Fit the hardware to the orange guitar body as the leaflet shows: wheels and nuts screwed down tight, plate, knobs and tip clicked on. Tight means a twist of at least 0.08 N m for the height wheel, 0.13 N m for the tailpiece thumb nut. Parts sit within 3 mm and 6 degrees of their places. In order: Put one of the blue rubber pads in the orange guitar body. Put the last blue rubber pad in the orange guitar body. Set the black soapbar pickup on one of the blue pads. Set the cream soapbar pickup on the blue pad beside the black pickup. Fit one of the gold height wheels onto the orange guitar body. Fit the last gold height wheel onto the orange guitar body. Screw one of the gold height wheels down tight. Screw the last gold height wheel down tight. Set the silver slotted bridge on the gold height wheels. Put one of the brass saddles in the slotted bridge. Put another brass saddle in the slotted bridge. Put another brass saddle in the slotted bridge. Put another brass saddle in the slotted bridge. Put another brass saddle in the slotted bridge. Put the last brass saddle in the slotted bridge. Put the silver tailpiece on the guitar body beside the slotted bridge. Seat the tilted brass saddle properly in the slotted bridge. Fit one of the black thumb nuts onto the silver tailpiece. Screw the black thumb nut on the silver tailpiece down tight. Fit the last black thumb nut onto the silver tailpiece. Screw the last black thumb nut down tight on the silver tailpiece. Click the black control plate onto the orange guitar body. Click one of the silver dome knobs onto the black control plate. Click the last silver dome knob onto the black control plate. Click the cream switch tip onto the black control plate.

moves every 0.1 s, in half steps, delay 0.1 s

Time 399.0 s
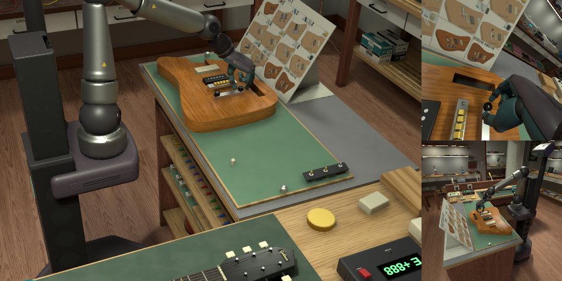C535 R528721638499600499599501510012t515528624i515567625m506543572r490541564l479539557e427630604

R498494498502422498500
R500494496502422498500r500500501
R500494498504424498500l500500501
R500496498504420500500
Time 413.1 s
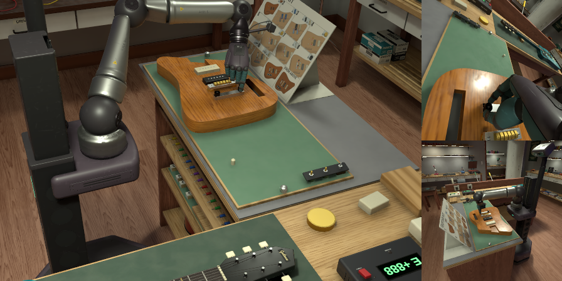C535 R528720638500600500504500400007t515532624i516562626m506545563r490543556l478542551e440663647

R498498498498366500500i500504500e401414429
R500500496498366498500t500498500m500500502r500499502l500499501
R500500496500366498500m500501504r500497503l501498504
R498500496500364498500m500499507r500498506l500499503
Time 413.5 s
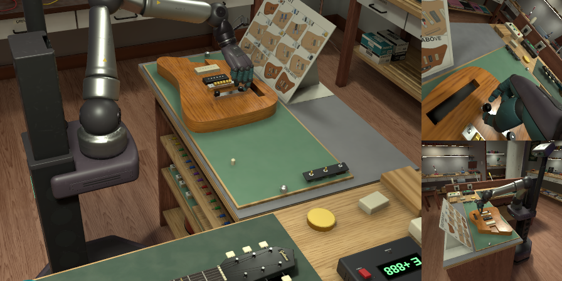C535 R528720638500600499573500432013t515528624i516566626m506545564r490542557l478541552e424649636

R498502498500366500500i499500499m500499504r500499504l501499505
R498502498500370500500m500498505r500500503l500500503
R500500498502386500500m500499504r500500502l500500503
R500496498502404498500r500500502l500500502
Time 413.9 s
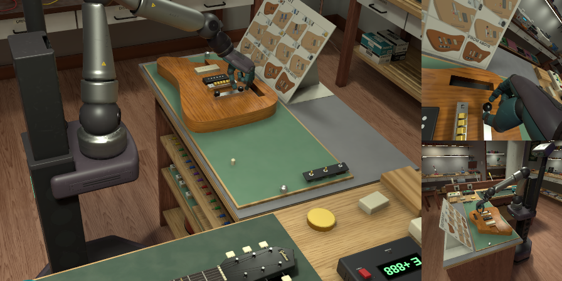C535 R528721638499600499600501502012t515528624i515566625m506543571r490540562l478540557e425632610

R498494498502416498500m500500502r500500502
R498494498502422498500m500501502r500500502
R500496496502422500500r500500502l501499501
R502496498504422500500
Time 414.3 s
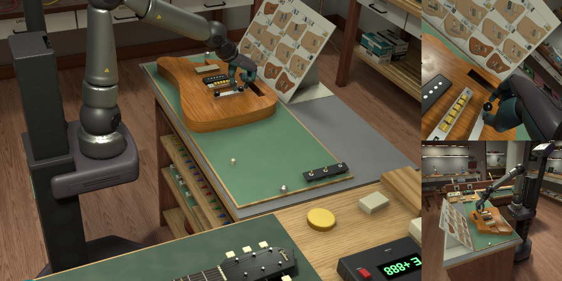C535 R528720638500600499587501550012t515528624i515567625m507543574r490540565l478540558e433628593

R500496500504420500500
R500496500504408500500
R500496500502392500500e572518516
R502498500502378502500
